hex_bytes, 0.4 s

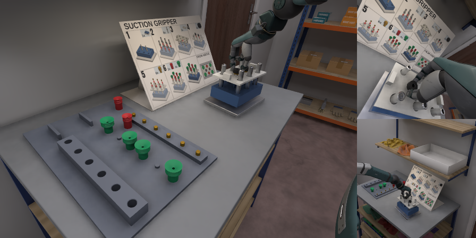R 214 226 691, 0 100 0, -48 0 88, 11, tips 15 28 125, 16 64 125, 6 45 70. Base. Camera 365, 3 54 84, 100 -5 0

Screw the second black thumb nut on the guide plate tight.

800801807800800800D167A57D0805869833804800800800800800800
